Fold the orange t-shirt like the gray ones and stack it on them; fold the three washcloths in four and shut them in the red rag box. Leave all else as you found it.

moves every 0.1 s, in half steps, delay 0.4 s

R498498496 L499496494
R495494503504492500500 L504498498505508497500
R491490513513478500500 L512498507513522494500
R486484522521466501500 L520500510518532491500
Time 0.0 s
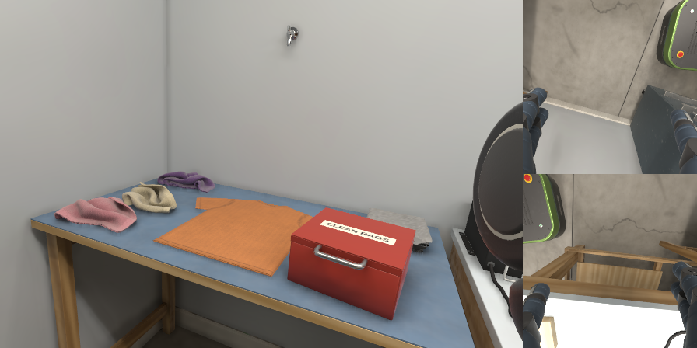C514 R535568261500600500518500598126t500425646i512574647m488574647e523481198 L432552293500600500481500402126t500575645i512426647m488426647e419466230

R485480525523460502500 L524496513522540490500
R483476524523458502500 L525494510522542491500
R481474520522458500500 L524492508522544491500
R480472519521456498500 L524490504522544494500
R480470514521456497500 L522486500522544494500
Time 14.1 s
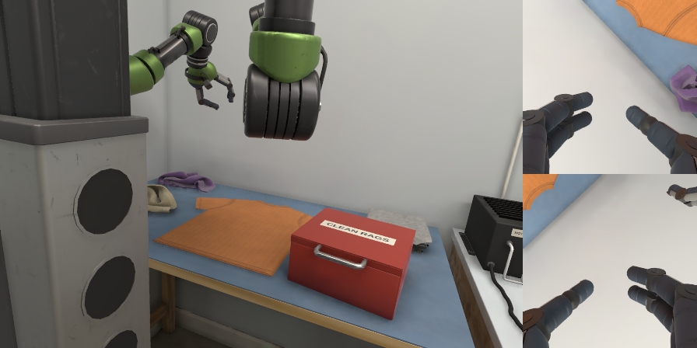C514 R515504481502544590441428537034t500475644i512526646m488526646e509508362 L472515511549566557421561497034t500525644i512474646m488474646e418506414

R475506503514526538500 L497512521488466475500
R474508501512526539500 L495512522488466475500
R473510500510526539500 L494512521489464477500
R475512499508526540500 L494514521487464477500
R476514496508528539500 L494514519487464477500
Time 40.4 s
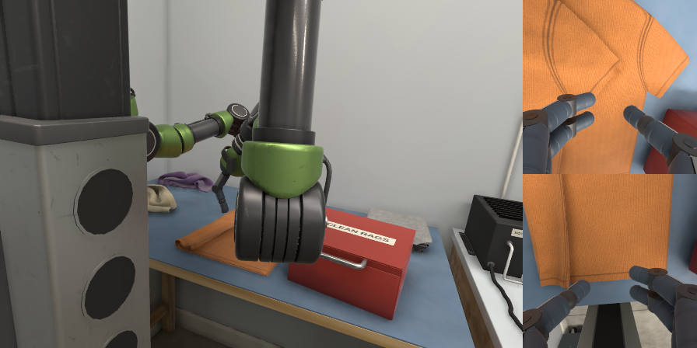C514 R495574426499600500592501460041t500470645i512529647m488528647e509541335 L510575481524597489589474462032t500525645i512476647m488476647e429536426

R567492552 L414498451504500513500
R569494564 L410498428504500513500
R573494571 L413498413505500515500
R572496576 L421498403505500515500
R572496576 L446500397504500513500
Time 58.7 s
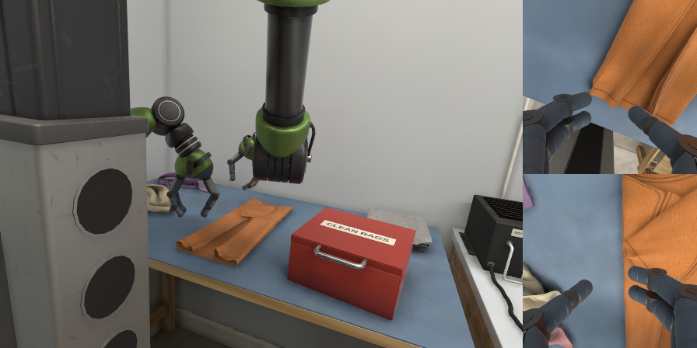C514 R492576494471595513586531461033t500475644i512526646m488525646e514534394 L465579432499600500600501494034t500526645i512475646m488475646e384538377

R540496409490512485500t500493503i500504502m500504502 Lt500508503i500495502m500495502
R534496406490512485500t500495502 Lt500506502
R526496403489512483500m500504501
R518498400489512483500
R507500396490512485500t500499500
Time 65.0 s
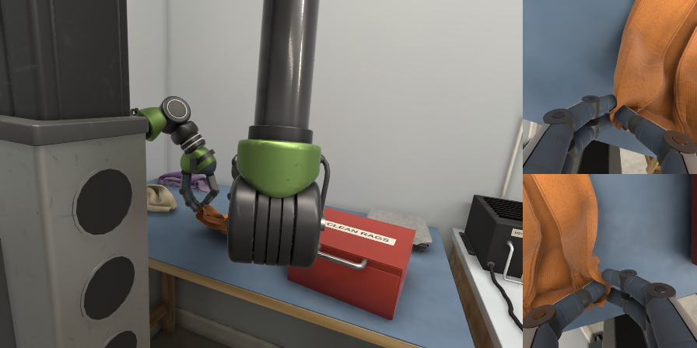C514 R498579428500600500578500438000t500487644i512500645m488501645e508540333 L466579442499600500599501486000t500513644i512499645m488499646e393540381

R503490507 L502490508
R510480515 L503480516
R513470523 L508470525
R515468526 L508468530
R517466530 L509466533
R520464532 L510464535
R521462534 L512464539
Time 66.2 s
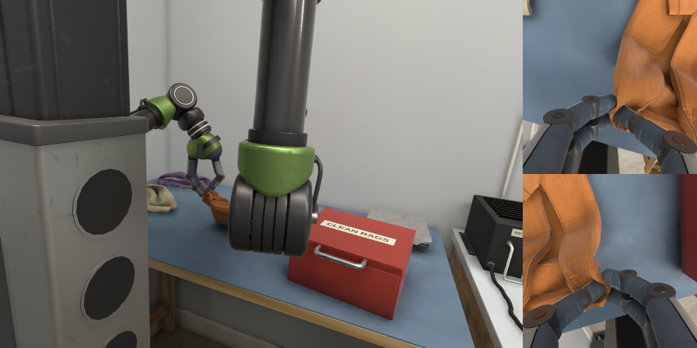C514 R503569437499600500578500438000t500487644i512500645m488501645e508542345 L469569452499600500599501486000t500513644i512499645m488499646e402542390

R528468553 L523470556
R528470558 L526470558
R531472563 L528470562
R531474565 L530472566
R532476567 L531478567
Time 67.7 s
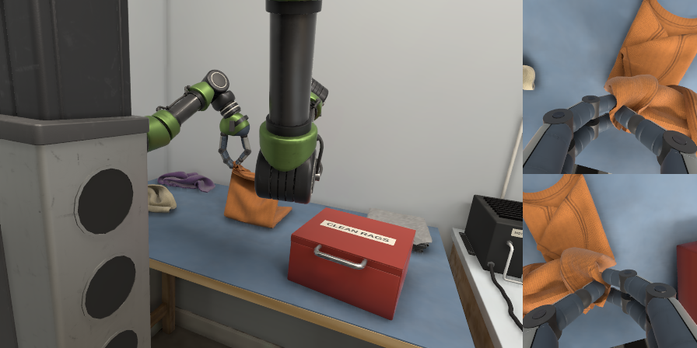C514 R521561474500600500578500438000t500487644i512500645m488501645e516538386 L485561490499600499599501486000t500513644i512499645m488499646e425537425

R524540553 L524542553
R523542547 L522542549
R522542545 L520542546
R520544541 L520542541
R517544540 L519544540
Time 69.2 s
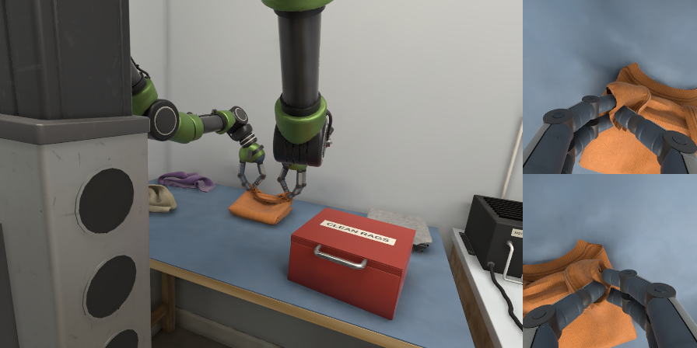C514 R534587502500600500578500438000t500487644i512500645m488501645e524526408 L498587518499600500599501486000t500513644i512499645m488499646e436524446

hold
L499498498
hold
hold
hold
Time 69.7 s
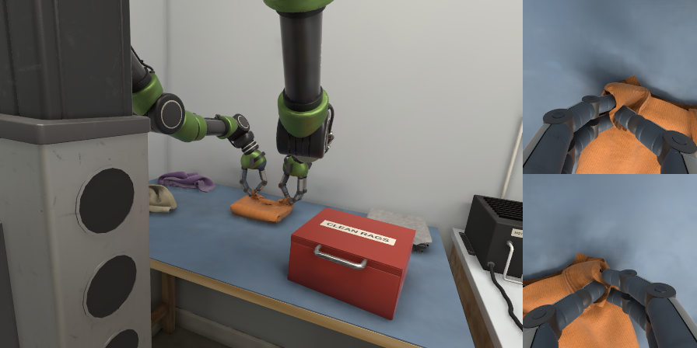C514 R535592505500600500578500438000t500487644i512500645m488501645e525523411 L499592520499600500599501486000t500513644i512499645m488499646e438522449

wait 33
R497488493 L497488493
R493478486 L493478486
R490468480 L490468480
R489464477 L489464477
R488462475 L488462475
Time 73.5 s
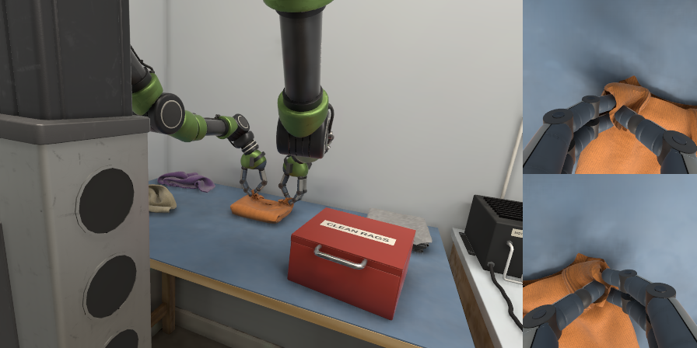C514 R535592505500600500578500438000t500487644i512500645m488501645e525523411 L499592520499600500599501486000t500513644i512499645m488499646e438522449

R489460472 L487460473
R488460470 L486460471
R487458469 L485458469
R486456467 L483456466
R485454465 L483456464
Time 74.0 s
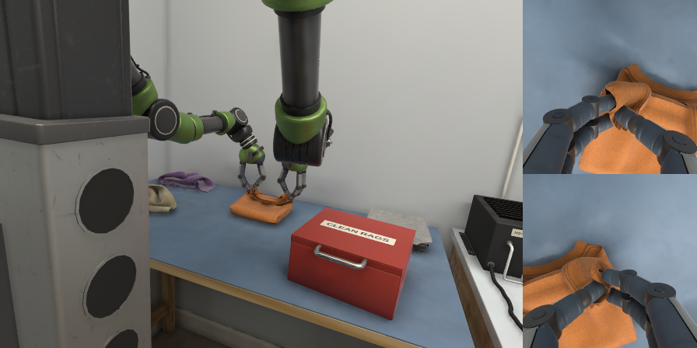C514 R533585501500600501578500438000t500487644i512500645m488501645e523527406 L497585516499600500599501486000t500513644i512499645m488499646e435526444

R483454461 L482454462
R483454460 L481454460
R482454458 L482452458
R481452456 L481452456
R479450452 L480450454
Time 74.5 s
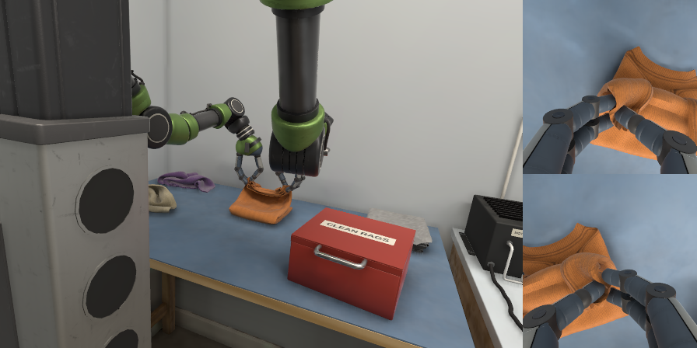C514 R530577494500600501578500438000t500487644i512500645m488501645e521531400 L494577510499600500599501486000t500513644i512499645m488499646e432530438

R478446451 L478448451
R477444449 L477446449
R476444447 L476446447
R477448442 L476448445
R476454441 L474454442
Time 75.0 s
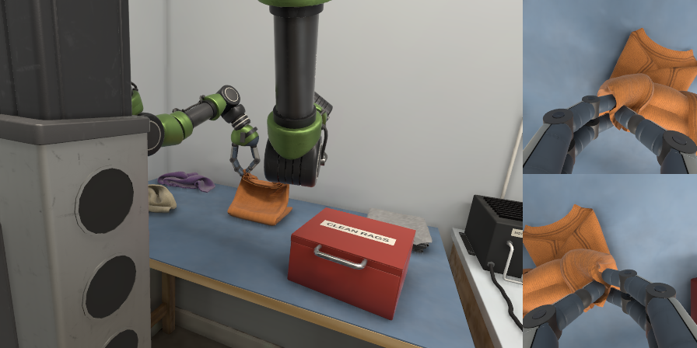C514 R526567486500600501578500438000t500487644i512500645m488501645e519534393 L490567501500600500599501486000t500513644i512499645m488499646e429534432

R474464437 L472462438
R471474436 L472474433
R469488426 L470486428
R466496421 L466496421
R469506426 L469506426
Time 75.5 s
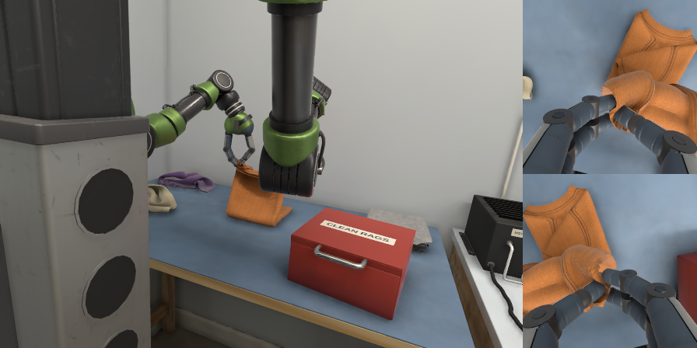C514 R522557475500600501578501438000t500487644i512500645m488501645e517537386 L486558490499600500599501486000t500513644i512499645m488499646e426537426

R474514442 L474514442
R488530475 L487530473
R503544505 L503544505
R516550532 L514548533
R522546549 L521546548
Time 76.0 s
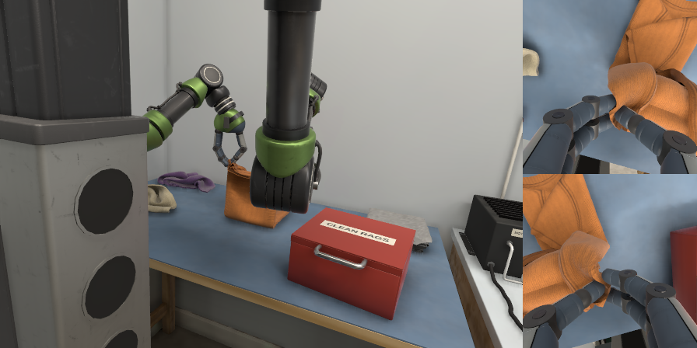C514 R516557461500600501578500438000t500487644i512500645m488501645e513541374 L480557476500600500599501486000t500513644i512499645m488499646e419541415

R525538557 L523538558
R526532558500500500500 L524532559
R526528558 L525530561
R526528558 L526530558
R525530557 L525530557
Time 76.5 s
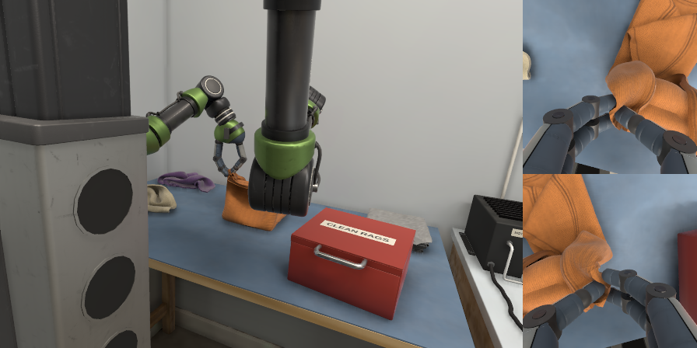C514 R518566466500600500578500438000t500487644i512500645m488501645e514540376 L482566482499600499599501486000t500513644i512499645m488499646e420540417

R524534553 L524532553
R521536548 L521536548
R519536544 L519536544
R517536540 L517538540
R517536539 L515538540
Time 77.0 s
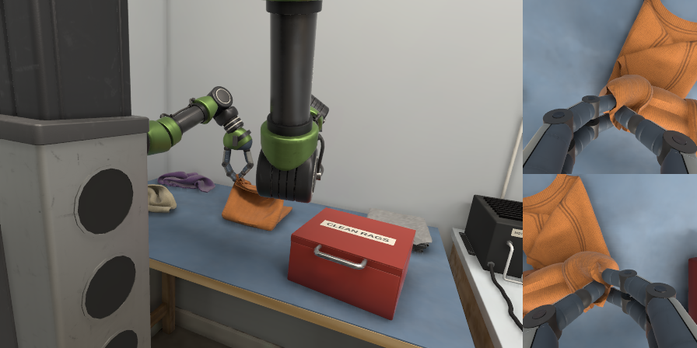C514 R523572478500600499578500438000t500487644i512500645m488501645e517538386 L487572494499600499599501486000t500513644i512499645m488499646e425537426

R516538537 L516538537
R515538535 L515538535
R513538531 L513536531
R512536530 L512536530
R512534525 L510534526
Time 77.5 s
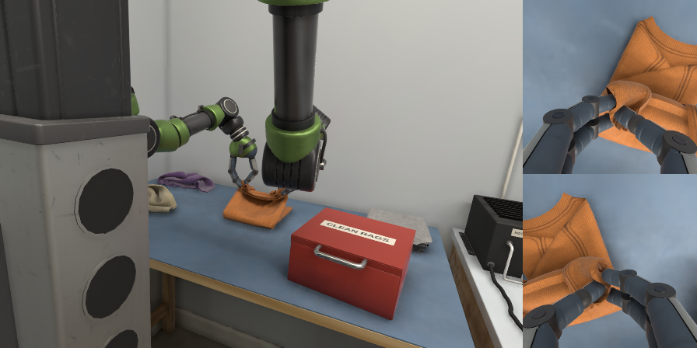C514 R527580487500600500578500438000t500487644i512500645m488501645e519535393 L491580502499600500599501486000t500513644i512499645m488499646e429534432

R512532525 L511532523
R510532522 L510530522
R510528520 L509528518
R506520513 L504520513
R503510505
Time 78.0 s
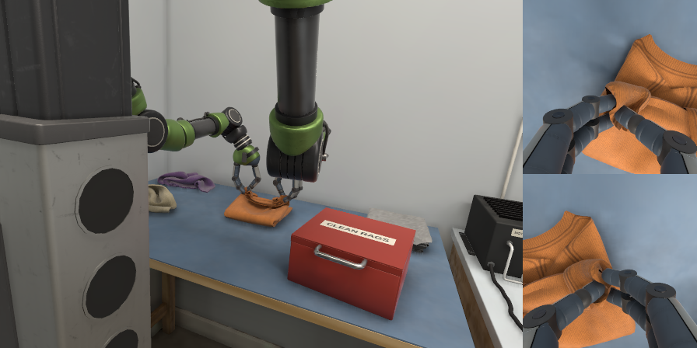C514 R530588493500600500578500438000t500487644i512500645m488501645e521532399 L494588509499600500599501486000t500513644i512499645m488499646e431531437

hold
hold
hold
hold
hold
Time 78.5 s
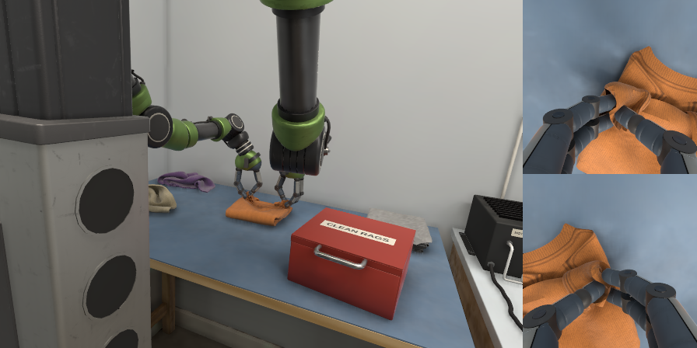C514 R531592496500600500578500438000t500487644i512500645m488501645e522530401 L495592512499600500599501486000t500513644i512499645m488499646e433529440

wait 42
Rt500519491i500487492m500486492 Lt500480490i500514492m500515491
Rt500507496i500501497m500500497 Lt500492496i500500498m500501497
Rt500493501i500518501m500518501 Lt500508501i500483501m500483500
Rt500486502i500523501m500523501 Lt500515501i500477501m500476500
Rt500483503i500524502m500525502 Lt500517502i500476501m500476500
Rt500490502i500514501m500514501 Lt500510502i500486501m500485501
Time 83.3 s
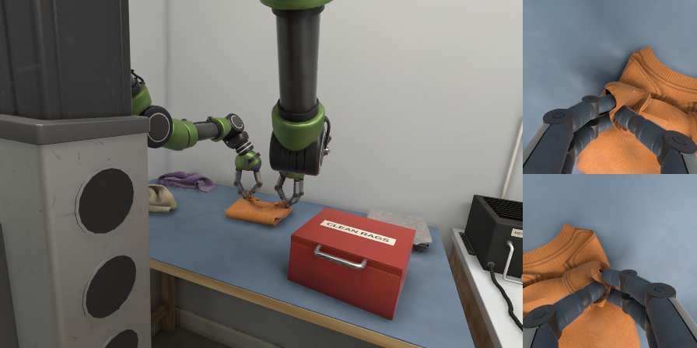C514 R531592496500600500578500438000t500487643i512501645m488502645e522530401 L495592512499600500599501486000t500512644i512498645m488499646e433529440

Ri500506500m500506500 Lt500503501m500494501
Ri500501500 Li500499500
Rm500499500 Lm500501500
hold
hold
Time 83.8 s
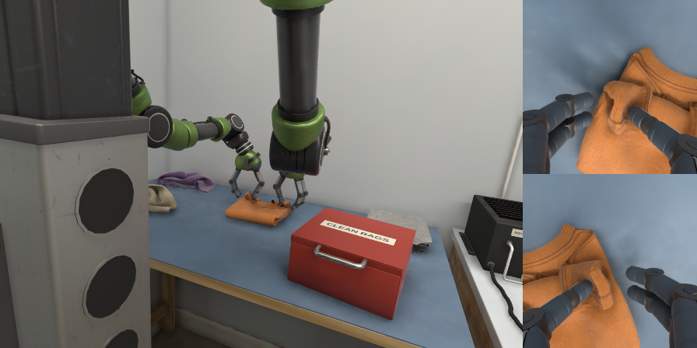C514 R531592496500600500578500438037t500472646i512526646m488526647e522530401 L495592512499600500599501486036t500527646i512474647m488474647e433529440

hold
R499494498 L499494498
R502484499 L500486500
R503474501 L499474503
R504462503 L500462504
R503456501 L497454504
R501450497 L498450501
R500450496 L496450497
R498450492 L495450494
R497454488 L495454489
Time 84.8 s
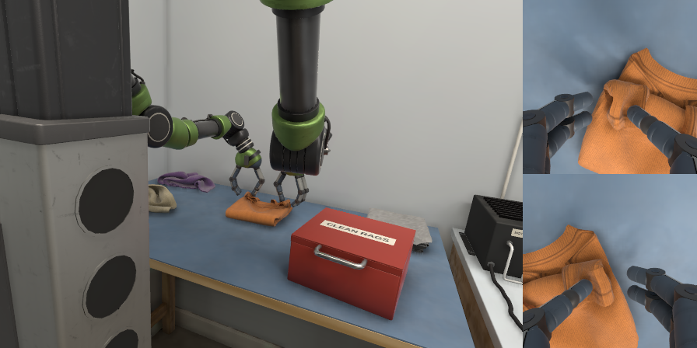C514 R531588496500600500578500438037t500472646i512526646m488526647e522530402 L495588512499600500599501486036t500527646i512474647m488474647e433529440

R497458488 L495458489
R497466488 L495468489
L497480493
L497490495
hold
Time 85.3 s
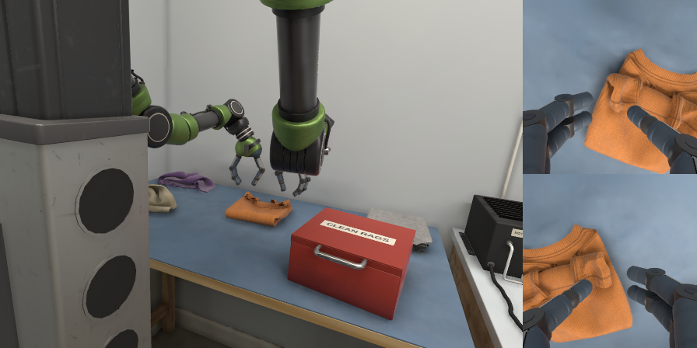C514 R531578495500600500578500438037t500472646i512526646m488526647e522530401 L494578512499600500599501486036t500527646i512474647m488474647e433529440

hold
hold
R492498497505506502500t500498500i500502500m500502500 L503498492500494496500t500502500i500498500m500498500
R486498494509514505500 L504498485501486488500
R478500491513522509500 L507500479503478483500
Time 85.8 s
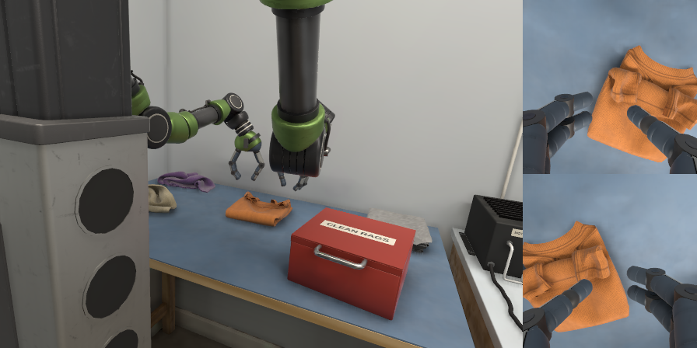C514 R531575494500600500578500438037t500472646i512526646m488526647e522530401 L494575511499600500599501486036t500527646i512474647m488474647e432530439

R474502488516526510500 L508500476504474480500
R472504489520530513500 L509504473503470479500
R472508489520532515500 L509508473504468476500
R472512489523536515500 L509512473505464473500
R474514488523538515500 L509514473505462473500
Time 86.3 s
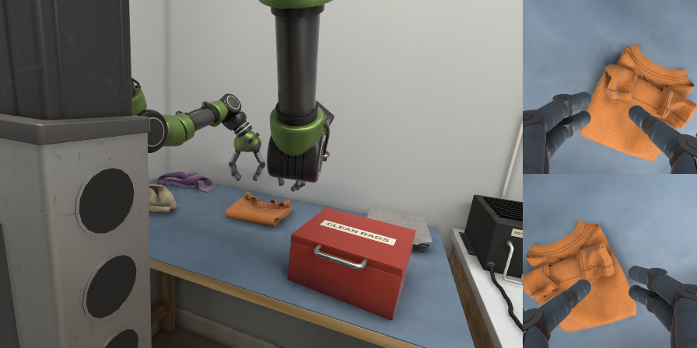C514 R528575494496600506572507431040t500471646i512528647m488528647e520533395 L495575509507600501600494495040t500529646i512472647m488472647e430533435

R477516489524540517500 L507516474506460471500
R480518490526540516500 L505518478506460471500
R484522490526540516500 L503522483506460471500
R488524493525538515500 L501524488504462471500
R493528495520530513500 L500528491505470478500
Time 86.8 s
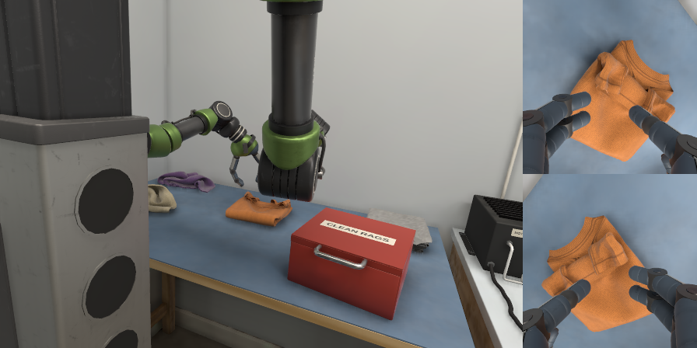C514 R523578492490597523551525418040t500471646i512528647m488528647e516539382 L498578504523597507595476519040t500529646i512472647m488472647e423538423

R496532497513520509500 L499532494504480485500
R498540496 L498540496
R499546498 L499544498
R499546498 L499546498
R500542500 L500542500
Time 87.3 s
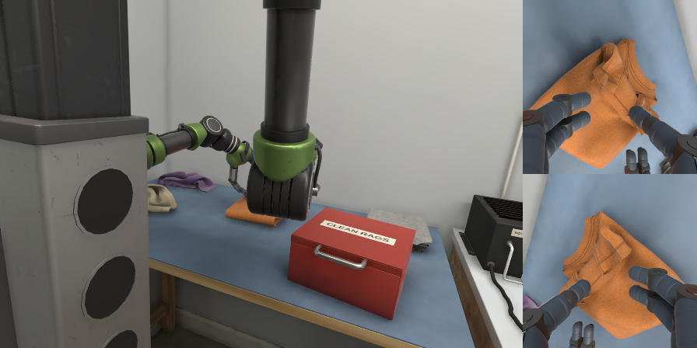C514 R521583492488591539528541413040t500471646i512528647m488528647e513542370 L498583501536591517583460539040t500529646i512472647m488472647e417541412

R503530505 L503530505
R506516513 L506516513
R510506520 L510506522
R512502525 L511502528
R513500531 L512502530
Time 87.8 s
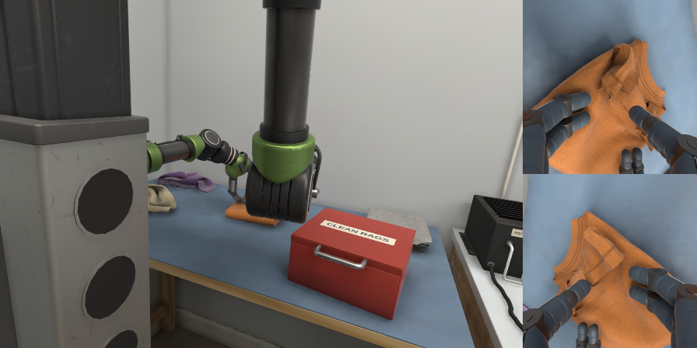C514 R521591492487591541526543413040t500471646i512528647m488528647e513542370 L499591502537591518581458541040t500529646i512472647m488472647e416542412

R514500533 L514500533
R515498535 L515498535
R516498537 L516498537
R517498540 L517498540
R518498542 L518500542
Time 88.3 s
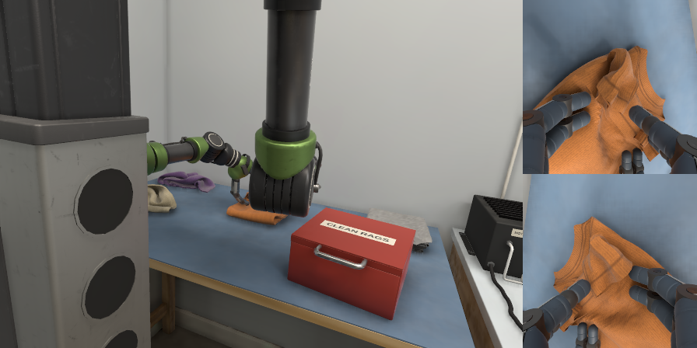C514 R523592498487590541526543413040t500471646i512528647m488528647e514541376 L501592507537591518581458540040t500529646i512472647m488472647e420540417

R519498544 L519500544
R519498544 L519498544
R519498544 L520498546
R520498546 L520498546
R522498549 L522498549
